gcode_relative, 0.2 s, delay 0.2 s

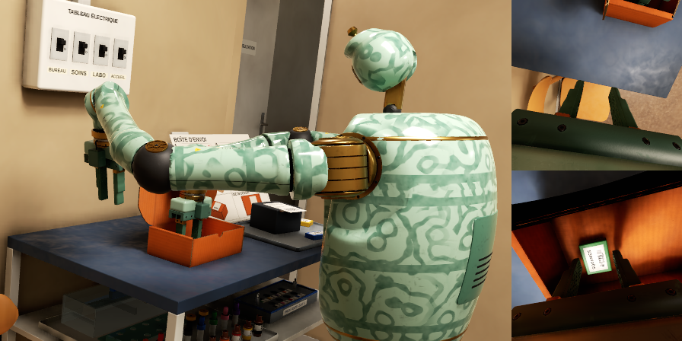R 527 63 910, -1 0 -100, 2 -100 0, 49. L 588 272 1041, 0 -16 -99, -100 1 0, 40. Base. Camera -373 1201 1317, 53 -84 -14, -83 -55 12

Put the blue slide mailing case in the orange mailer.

T1 G91 G1 X-2.6 Y-9.0 Z25.5 A0.1 B-0.1 C-2.0 S49.0
